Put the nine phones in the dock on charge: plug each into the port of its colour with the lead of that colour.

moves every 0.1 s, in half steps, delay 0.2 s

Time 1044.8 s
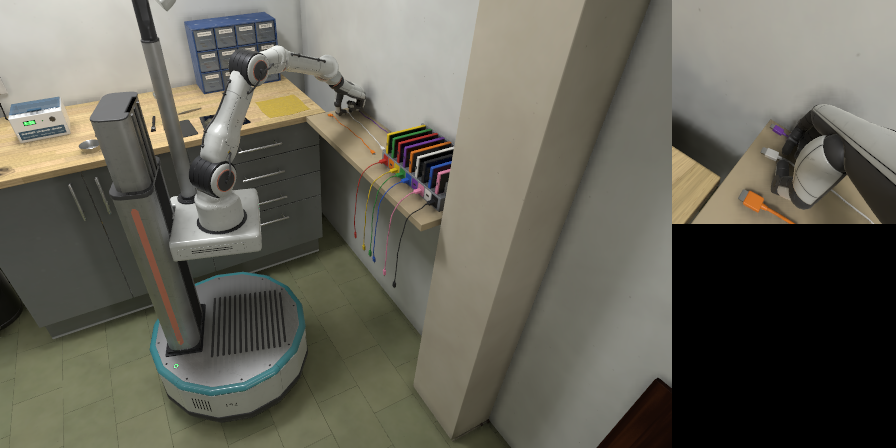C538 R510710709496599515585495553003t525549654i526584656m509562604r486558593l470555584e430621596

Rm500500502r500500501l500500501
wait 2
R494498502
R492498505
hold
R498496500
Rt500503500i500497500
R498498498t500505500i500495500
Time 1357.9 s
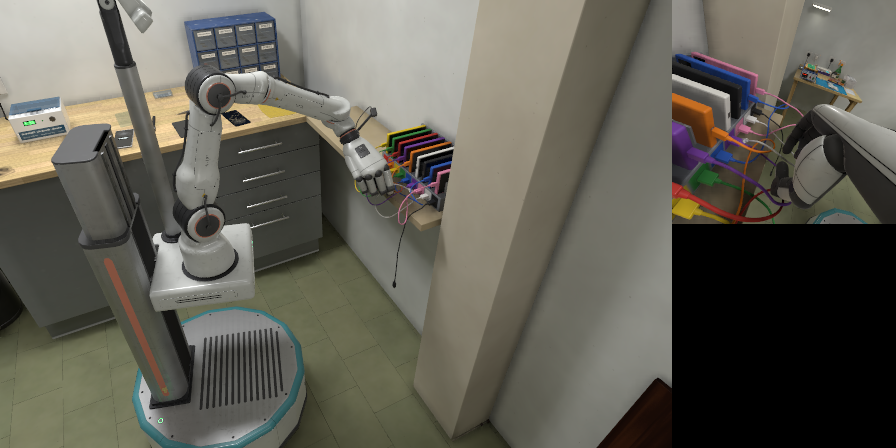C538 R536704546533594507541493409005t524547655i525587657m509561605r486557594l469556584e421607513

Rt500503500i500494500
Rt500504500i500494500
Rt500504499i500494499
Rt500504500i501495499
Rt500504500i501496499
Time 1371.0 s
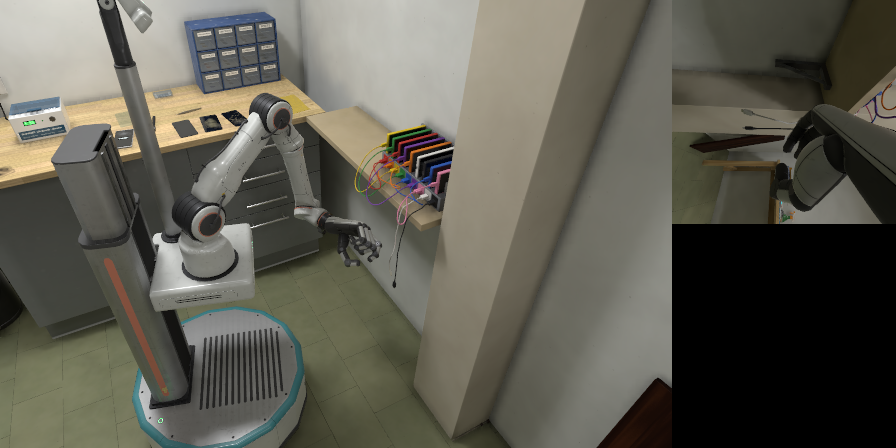C538 R523762523529545415594469516011t524544654i525590657m509562605r486557594l470555585e453641549

R546562542479492494500
R541556539481492493500
R537548533486492495500
R526534522490494497500
R515520513494494498500
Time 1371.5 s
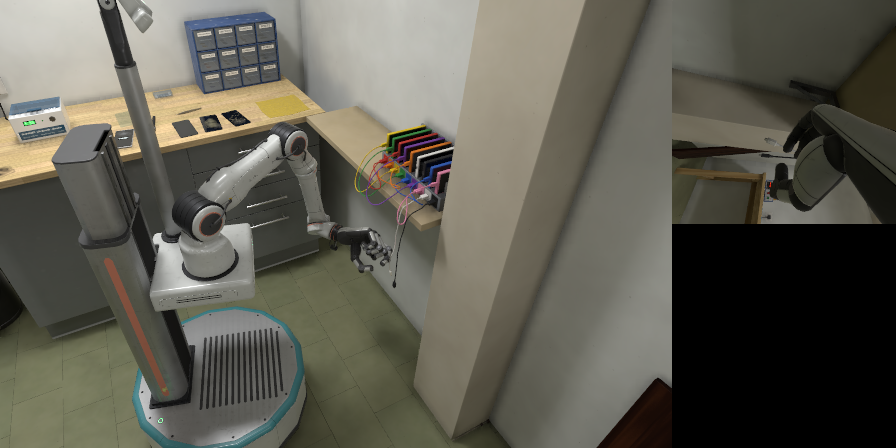C538 R535778535535526410591468527011t524544654i525590657m509562605r486557594l470555585e461669560

R506506505
hold
hold
hold
hold
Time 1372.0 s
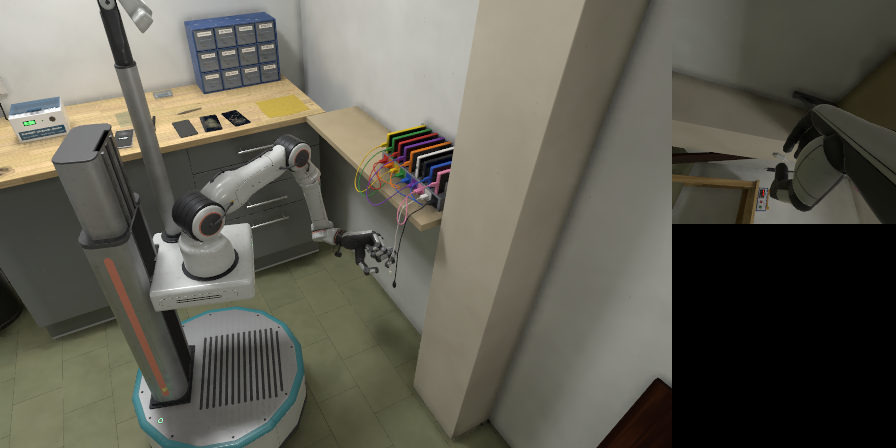C538 R539783539539520410589468531011t524544654i525590657m509562605r486557594l470555585e462678561

hold
hold
R500498500
R502498500
hold
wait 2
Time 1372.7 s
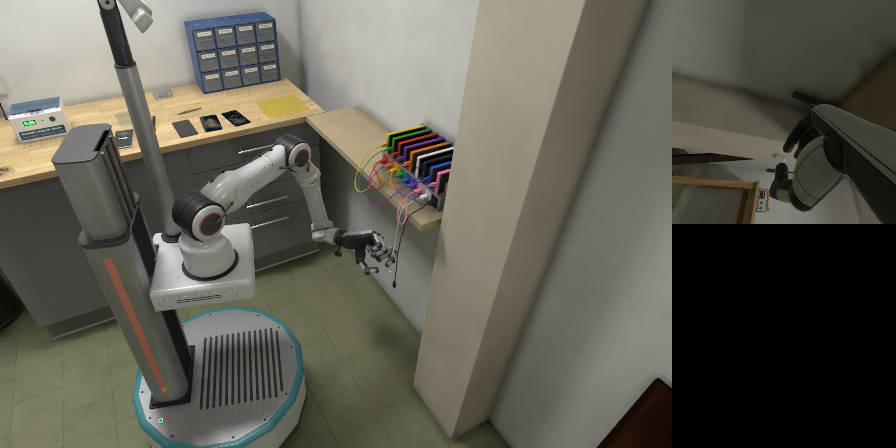C538 R540783539539520410589468531011t524544654i525590657m509562605r486557594l470555585e463678561

R504494496502500502500
R511490493506500505500
R519484488511500511500
R523484484513498513500
R520486478511498509500
R514492477506500505500
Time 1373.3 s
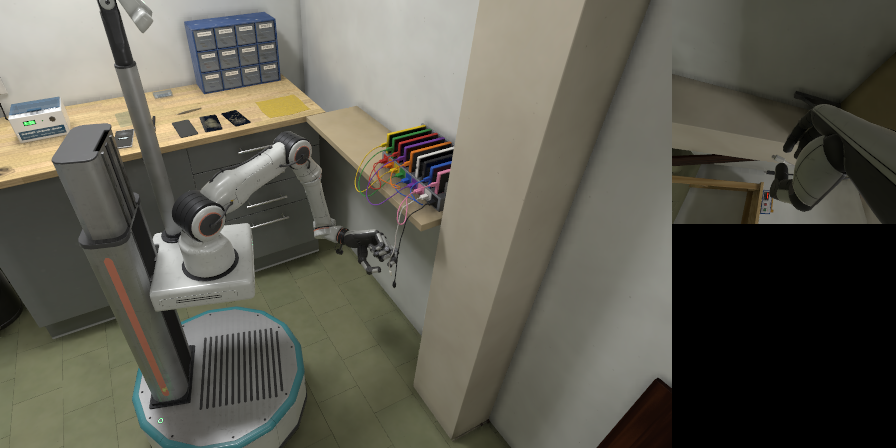C538 R542782538538525411591471530011t524544654i525590657m509562605r486557594l470555585e463673559

R508498479
R505500486
R501500492
R500498496
hold
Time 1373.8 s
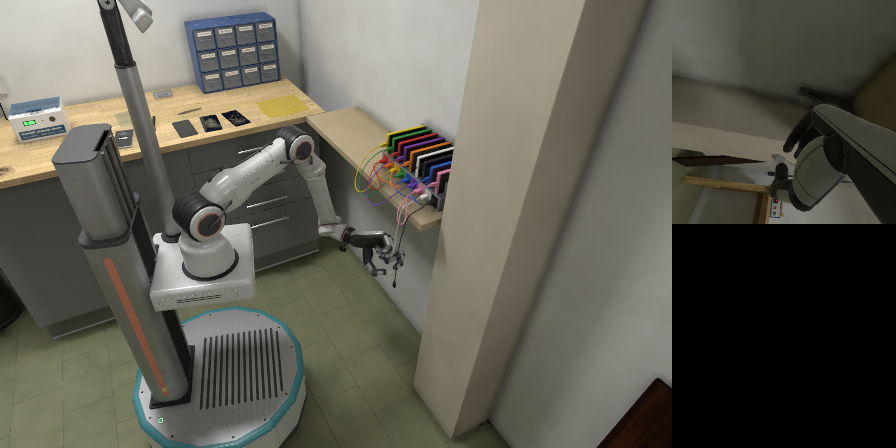C538 R546781533537532413592474529011t524544654i525590657m509562605r486557594l470555585e466667554

Rt500502500i500497500
Rt500504500i501495500
Ri501495500
Rt500503500i501495500
Rt500503500i500495500
Ri500495500
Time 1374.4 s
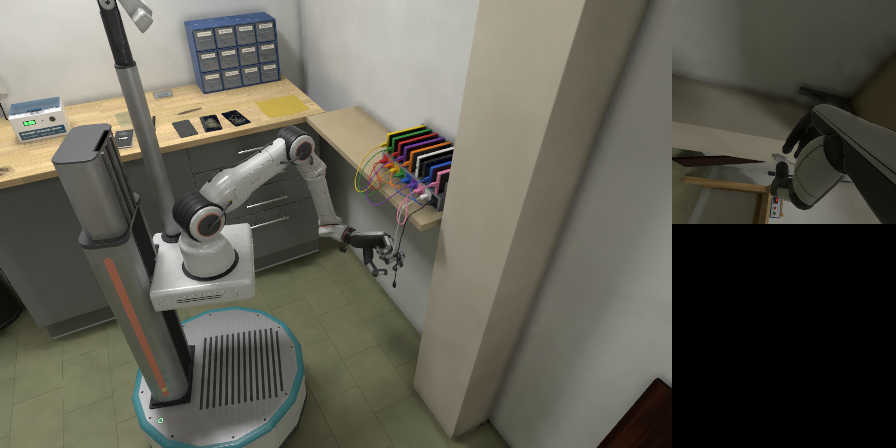C538 R546781533537532413592474530006t524547654i526586657m509562605r486557594l470555585e466667554

Rt500503500i500495500
Rt500503500i501494500
Rt500504500i501494500
Rt500504500i501494499
Rt500503498i500496497
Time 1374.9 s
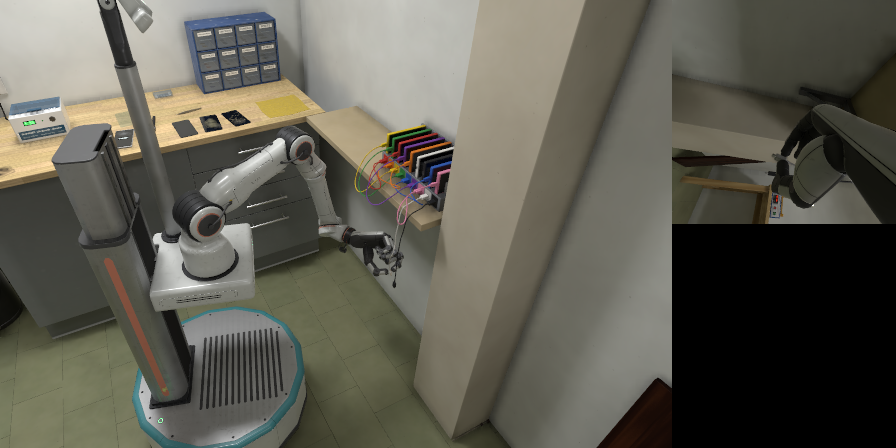C538 R546781533537532413592474530000t524551655i526580657m509562605r486557594l470555585e466667554

Rt502509494i502490493m500500496r500501497l500501497
Rt502516491i503484489r500500496l501501496
Rt503518491i504483490m500500495r500500496
Rt503518491m500500495r500500496l501501496
Ri503483490r500500496
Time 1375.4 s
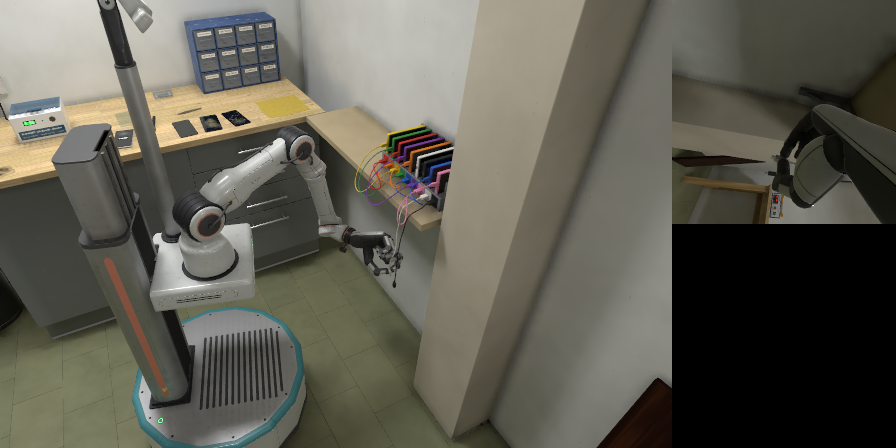C538 R546781533537532413592474530000t524552654i527576656m509562602r486557591l470556582e466667554

Rt504519491m500500496r500500496l501501497
Rm500500496r500501496l500501497
hold
Rt503514493i503486492m500500498r500500498l500500498
Rt501505498i501495498m500500501r500499501l501500501
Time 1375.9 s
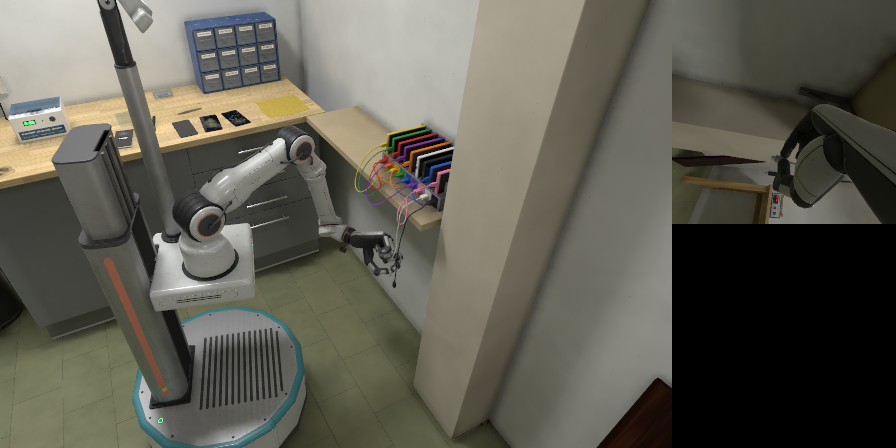C538 R546781533537532413592474530000t523553654i526576657m509562596r486557585l470557577e466667554

Rt500499500i500501500m500500502r500499502l501499502
Rt499498500
Rt500498500i499502500l500500501
Rt500497499i499502499
Rt500494500i499507499m500500502r500500501l500500501
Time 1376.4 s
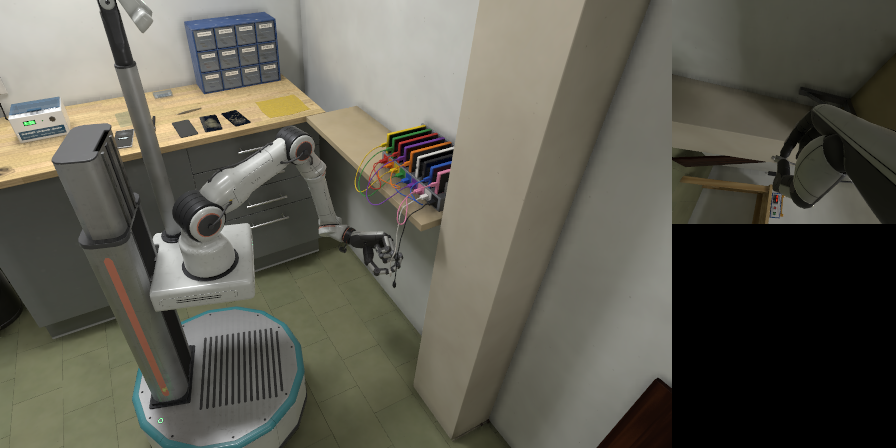C538 R546781533537532413592474530000t523551655i526578657m509562596r487557586l470557577e466667554

Rt500495500i499507499m500499504r500500503l500499503
Rt501498500m500500507r499501505l501498504
Rt501502500m500500506r499501505l501498504
Rm500500503r500500503l500500502
Rm500500503r500500503l500500502
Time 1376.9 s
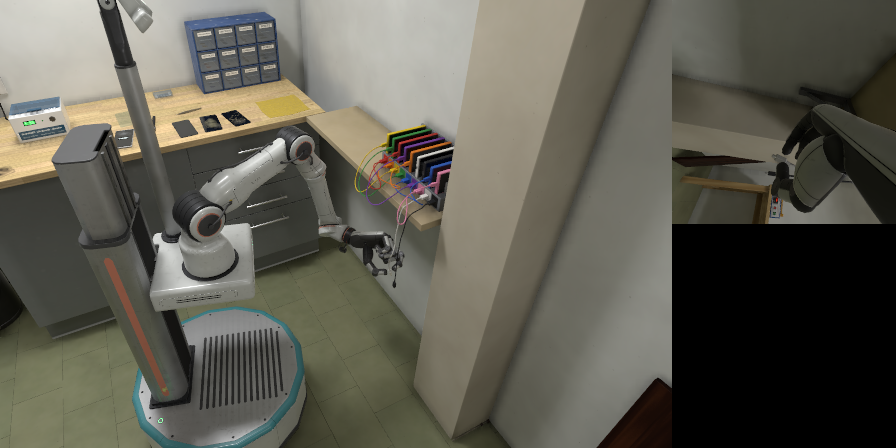C538 R546781533537532413592474530006t523546654i525585656m509561600r486557589l470556580e466667554

Rl500500502
hold
hold
R500496496502506502500
R502496494504510504500
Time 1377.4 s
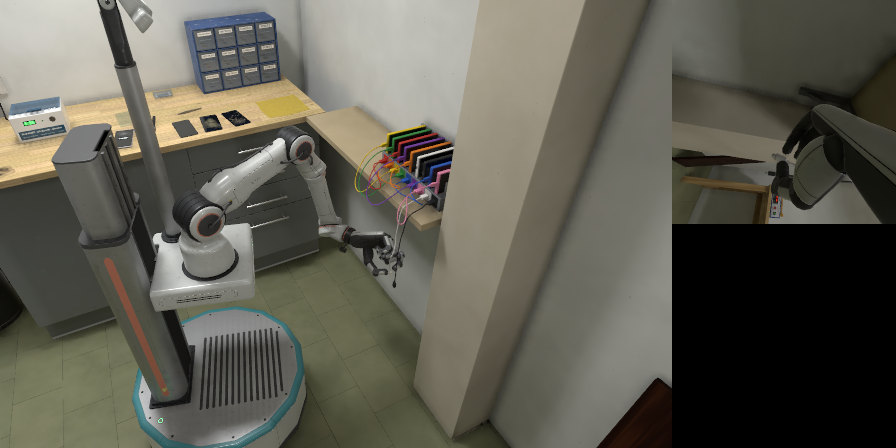C538 R546781533537532413592474530004t524548654i525586656m509561605r486557593l470555584e466667554

R502496494504512502500
R502496496502512502500
R500496498502508502500
hold
hold
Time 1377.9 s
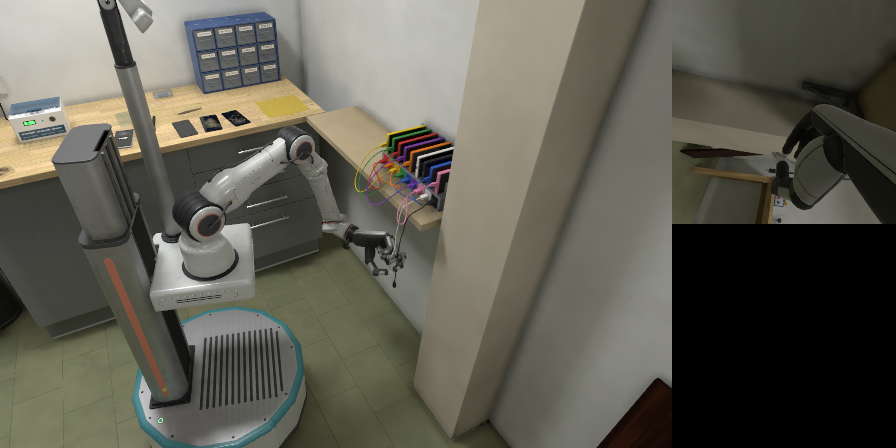C538 R546780532529534411595476521004t524548654i525586656m509561605r486557594l470555584e466667553

R500498498500500500500t500502500i500498500
Rt500504500i500496500
Ri500495500
R498500498t500504500i500495500
Ri501495500
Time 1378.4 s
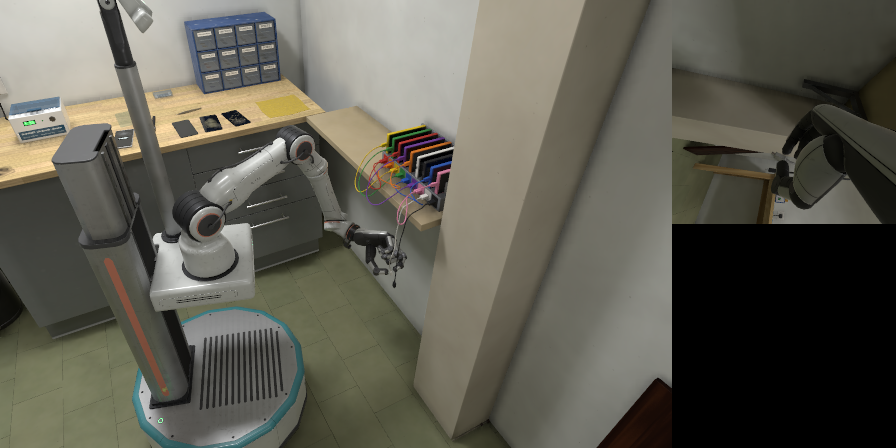C538 R546780532527535410595476520002t524550654i525584656m509561605r486557594l470555584e466667553

Rt500503500i501495500
Rt500499500i500499500
Rt501505497i501494496m499501498r500500498l500500499
Rt502513493i502488492m500500495r500500496l501500496
Rt503518490i504484489r500500496l501501496
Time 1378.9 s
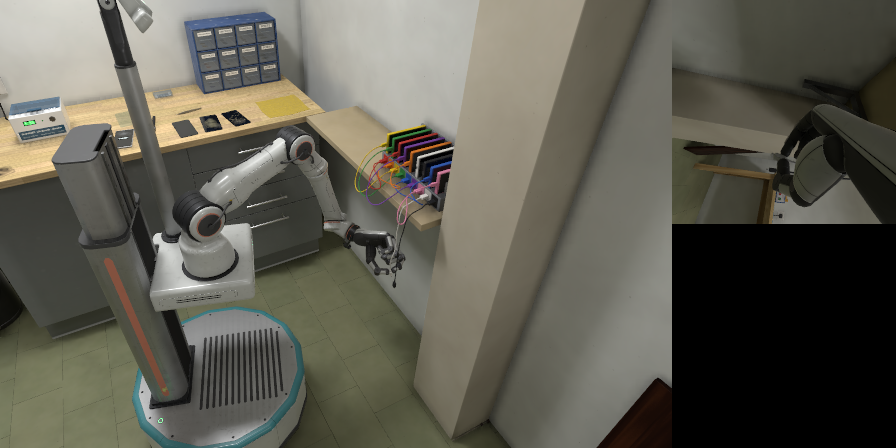C538 R546780531527535410595476520000t524553655i526579657m509561605r486557594l470555584e466667553

Ri503485491m500500495r500500496l501501496
Rt502518491i503484491m500500495r500500496l501501496
Rr500500496
Rm500500496r500501496l500501497
Rm500500496r500501496l500501497
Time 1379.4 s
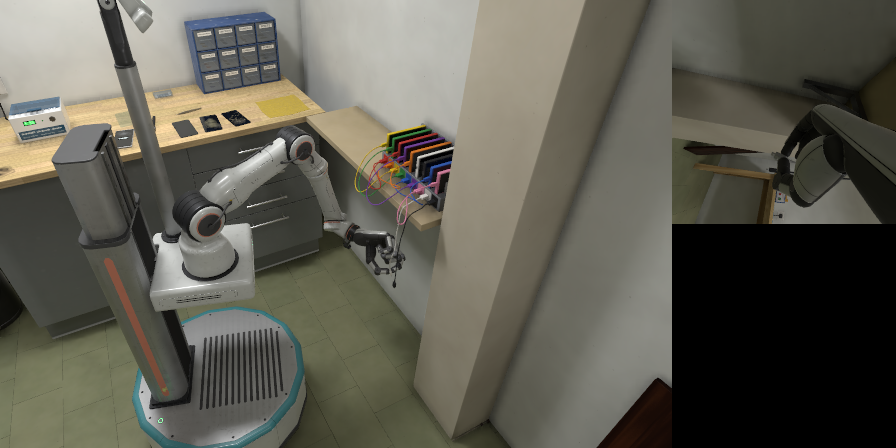C538 R546780531527535410595476520000t525554653i527578656m509562598r486557588l470556579e466667553

hold
Rt503513494m500500498l500500498
Rt501504498i497495497m500500501r500500501l500500501
Rt500499500i500501500m500500502r500500502
Rt500499500
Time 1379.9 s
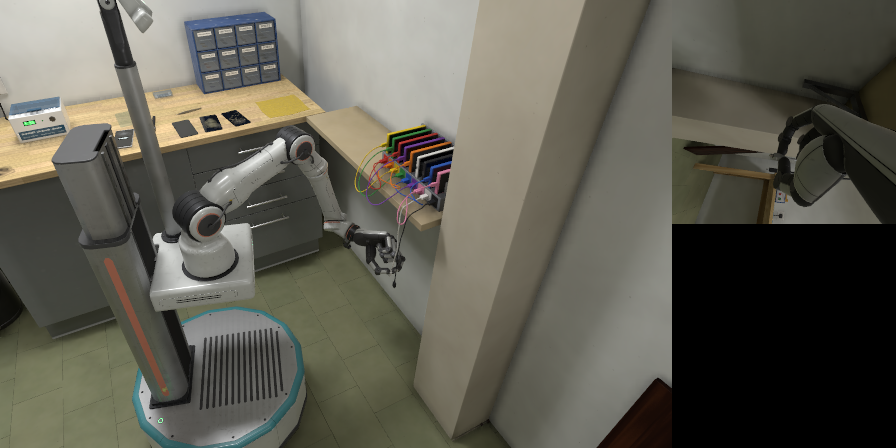C538 R546780531527535410595476520000t524555654i534577656m509562593r486558583l470557575e466667553

Rt500498500i501502500
Rt500498500i501502500
Rt501495500i500506500m500500504r500500503l500500502
Rt501495500i496506500m500500507r499501505l500499502
Rt501497500i494505500m500500508l500499502
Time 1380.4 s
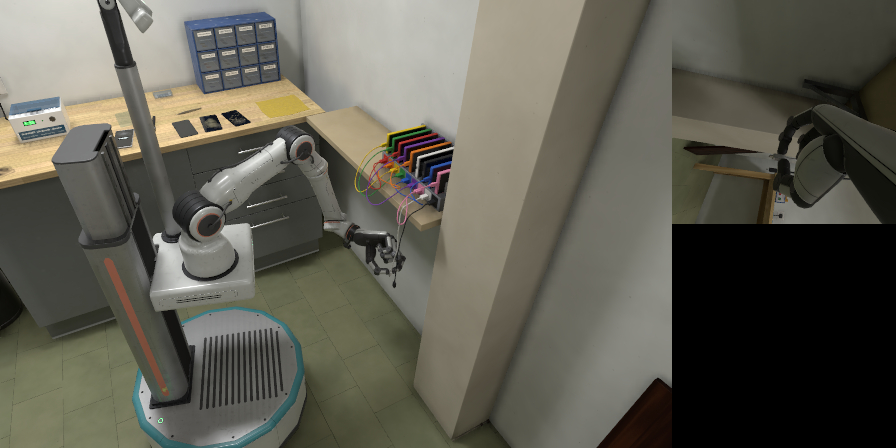C538 R546780531527535410595476520000t523552654i534579656m509562595r486558585l469557576e466667553

Ri493502501m500500506r499501504l500500502
Rr500500503l500500502
Rm500500502l500500502
Rt500500501i498500500r500499502l501500502
Rr500499502l501500502
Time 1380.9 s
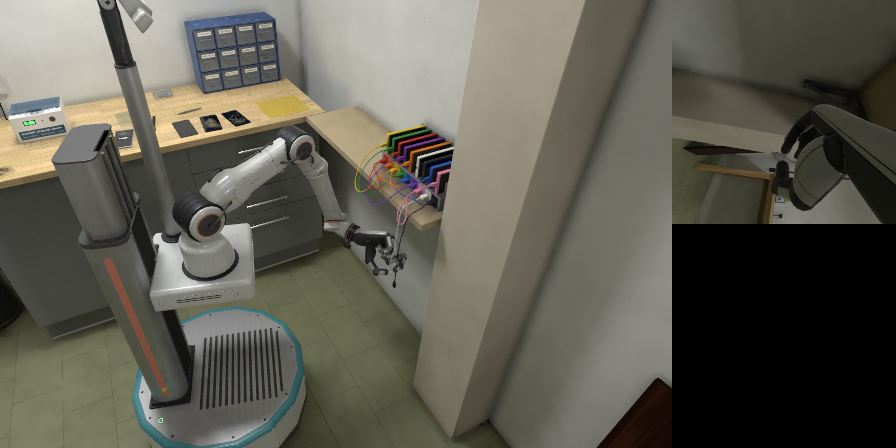C538 R546780531527535410595476520004t524548654i527586657m509562604r486559591l469557580e466667553

Rl501500502
R500498500504496504500l500500502
R500498500507492507500
R500498500509490507500l500499502
R498502500509490507500l501499501
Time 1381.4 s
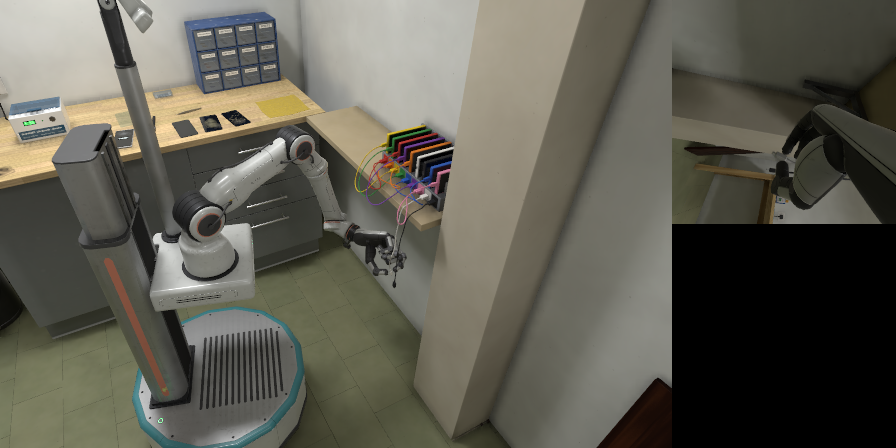C538 R546781532528536411595477521004t524548655i525586657m509561605r486557593l469557583e466666553

R498500498506494505500l501499501
hold
hold
hold
Rt500505500i501495500
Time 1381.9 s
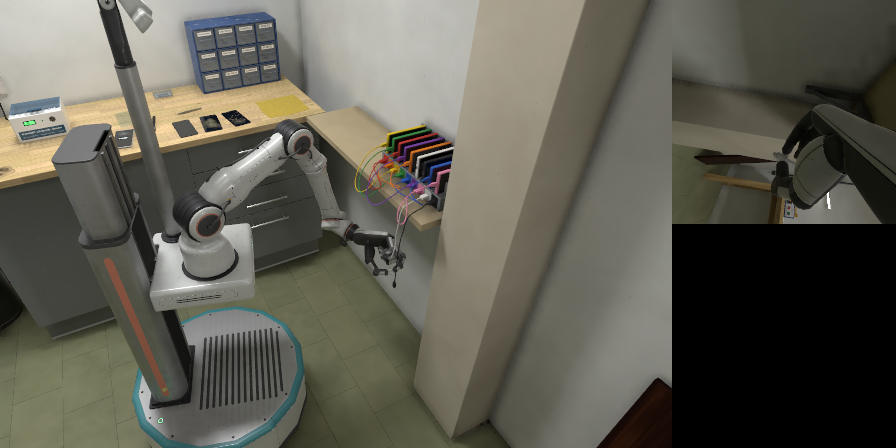C538 R546781532532542415595481526004t524548655i525586657m509561605r486557593l470556584e466660551

hold
Ri501494500
Rt500504500i500494500
Ri500494500
Rt500502498i500497498
Rt501508494i502491493m500500497r500500497l500501497
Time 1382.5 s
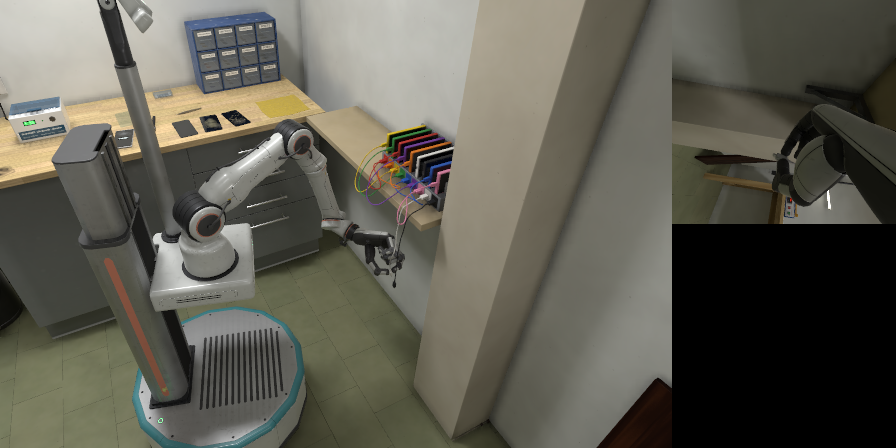C538 R546781532531542415595481526000t524553655i526580657m509561605r486557593l470555584e466660551

Rt502515491i503486490m500500495r500500496l501500496
Rt502516492i503485491r500500496l501501496
Rt503517492m500500495r500500496l501501496
Ri503485491m500500496r500500496
Ri503484491m500500496r500501496l500501497
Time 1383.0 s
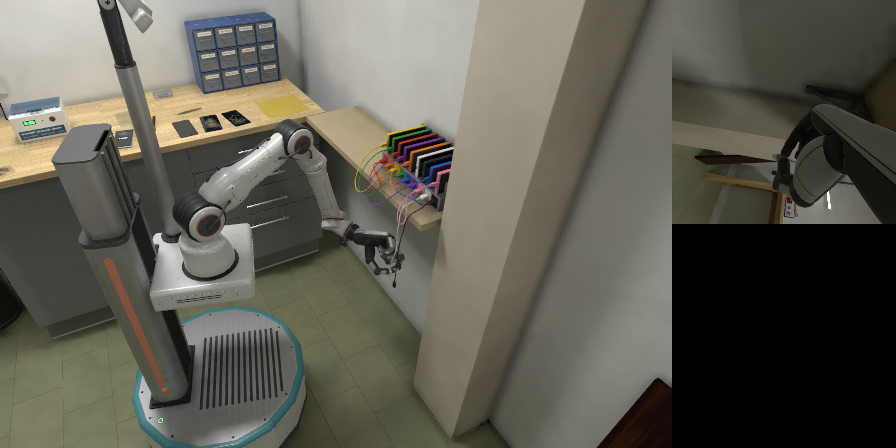C538 R546781532531542415595481526000t524554654i526578656m509562600r486557590l470556581e466660551

Rm500500496r500501496l500501497
R496496498m500500496r500501496l500501497
R490492495m500500496r500501496l500501497
R477486490504502498500m500501496r500501496l500501497
R464478483508504497500
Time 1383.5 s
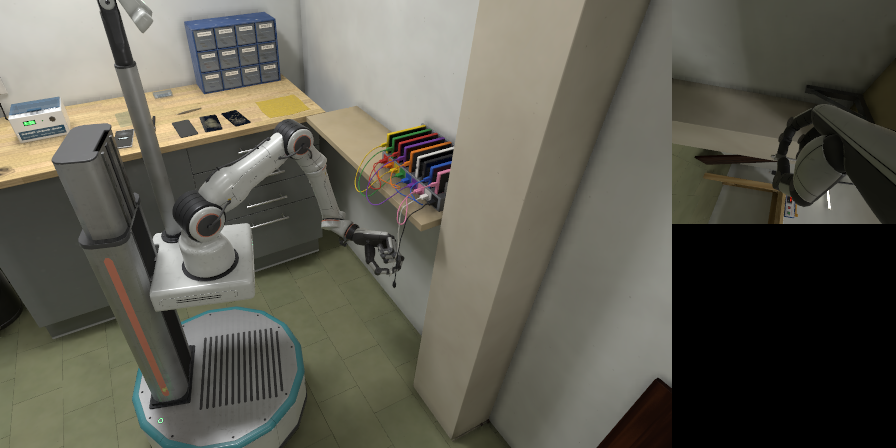C538 R546781532531542415595481526000t525555654i534577656m510562594r486558584l470558576e465660551

R450468476510508495500t503516491m500502498r499502498
R435456469511512493500
R427444468517516493500
R425432468523522490500
R429422470529528488500
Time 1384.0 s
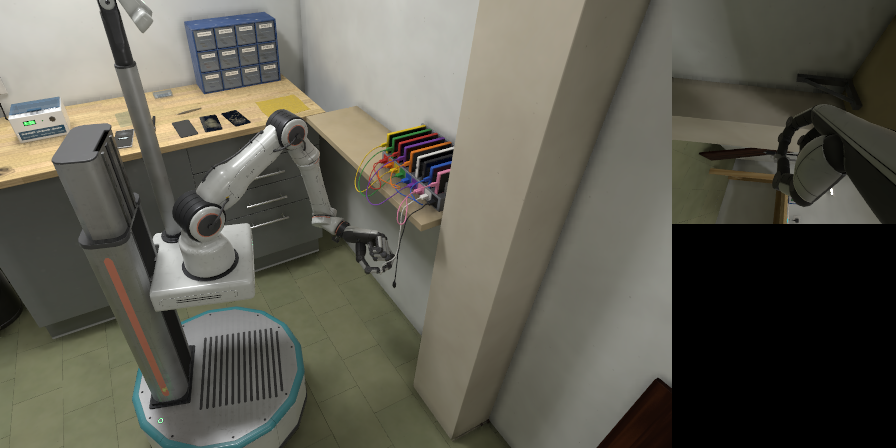C538 R535775527529548417595476519000t525555654i534576656m510564590r486560580l469559573e461650549

R438414473535532485500
R448406480539534483500t504516491m500500499r500501499
R457400485541538483500
R467396489543540482500
R475392492545540482500t505517491i496484490
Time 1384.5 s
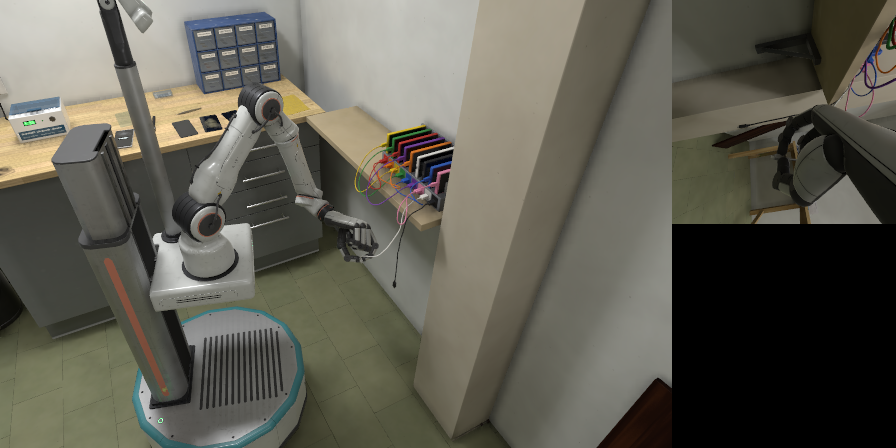C538 R517755520518568429592463488000t525554654i534576656m510564589r486560580l469559573e444625538

R484386495545540480500
R492380501545540480500
R498382504545540482500i503486492
R507380509545538482500
R517384513541536483500
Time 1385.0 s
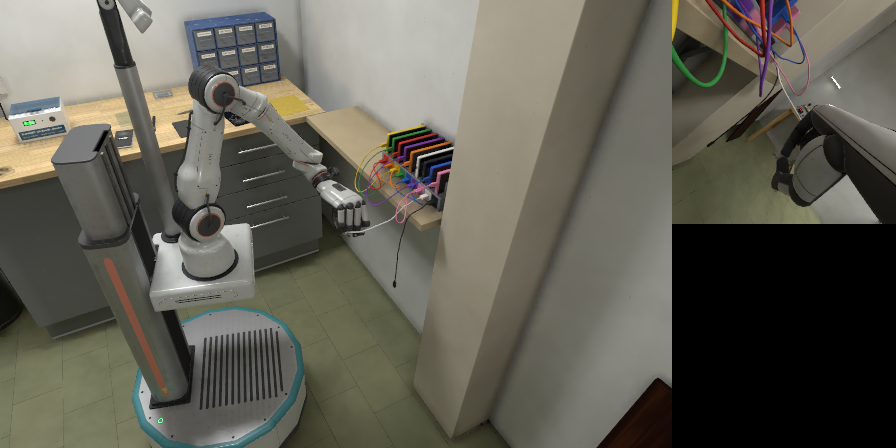C538 R510727520512590459573464442000t527554655i526577656m510564589r486561579l469559573e421607515

R532390519537532485500
R548400528531526487500
R563410537525522490500
R576426544521520492500
R591442553518516495500
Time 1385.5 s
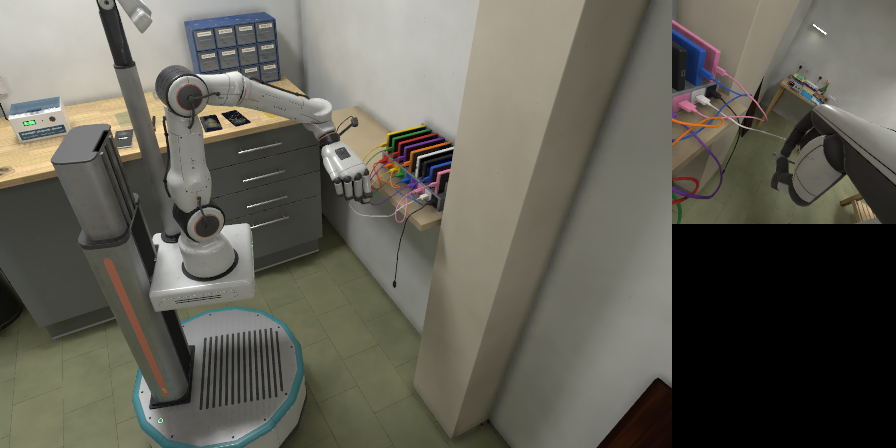C538 R517698526518598490546483413000t527554654i526578656m510564589r486561579l469559573e408604503

R595462556516512497500
R591482559514510499500
R581498554512510499500
R568512547510508499500
R551516538508504499500
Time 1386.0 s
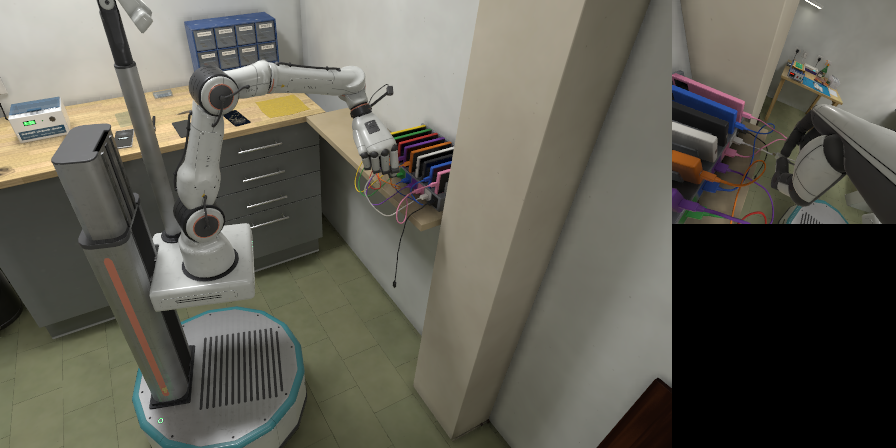C538 R540684542521598503531497405000t527554654i526578656m510564589r486561579l469559573e426608514

R536516527506502500500
R523512516
R513508507504500498500
R504502502t502517491
hold
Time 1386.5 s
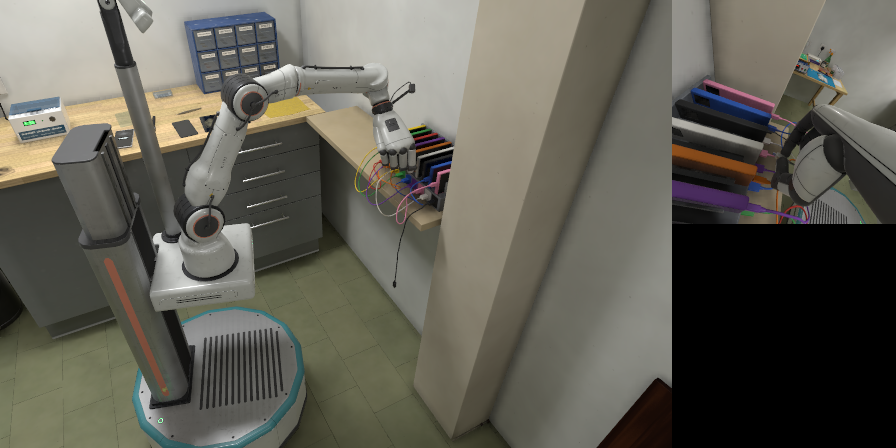C538 R553688552519598508526502404000t527554654i526578656m510564589r486561579l469559573e440616522

hold
hold
hold
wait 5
R500500498500494502500
R504502500500490504500
